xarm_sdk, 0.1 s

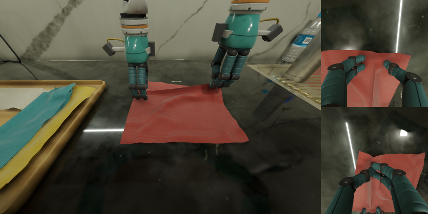R 457 -158 903, 0 0 -100, -100 -1 0, 0, tips 0 -7 144, 12 2 145, -12 1 146. L 480 55 867, -1 -1 -100, 100 -8 -1, 41, tips 0 29 145, 12 -29 147, -12 -29 147. Base. Head 0 42. Camera 191 0 1054, 74 0 -67, 0 -100 0
right.set_servo_cartesian([457.4, -157.7, 903.4, -179.9, -0.2, -89.2])
right.set_gripper_position(0)
right.move_thumb(0.0, -6.5, 144.0)
right.move_index(11.5, 1.9, 145.2)
right.move_middle(-11.5, 1.3, 145.7)
left.set_servo_cartesian([479.9, 54.7, 867.1, -179.2, 0.4, 85.7])
left.set_gripper_position(279)
left.move_thumb(0.0, 29.4, 145.5)
left.move_index(11.5, -29.1, 146.7)
left.move_middle(-11.5, -29.0, 146.8)
base.move(0.0, 0.0, 0.0)
head.move(0.0, 42.1)

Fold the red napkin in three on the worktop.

right.set_servo_cartesian([458.1, -157.8, 904.0, -179.9, -0.2, -89.2])
right.move_thumb(0.0, 11.9, 133.7)
right.move_index(11.5, -11.6, 137.6)
right.move_middle(-11.5, -13.4, 137.7)
left.set_servo_cartesian([477.4, 55.6, 864.1, -178.7, 0.4, 85.6])
left.set_gripper_position(211)
left.move_thumb(0.0, 24.5, 145.4)
left.move_index(11.5, -24.2, 146.7)
left.move_middle(-11.5, -24.0, 146.8)
base.move(0.0, 0.2, 0.0)
